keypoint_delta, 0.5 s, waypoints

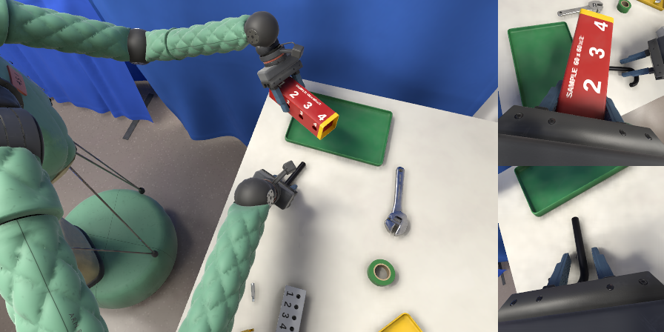R 72 893 430, 41 75 52, 78 0 -62, 40. L 99 785 632, 43 76 -49, -76 0 -66, 60. Camera 913, -3 88 48, 100 3 0

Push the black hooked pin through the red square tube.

R500494500532500475469500525 L501499498508498506493498493
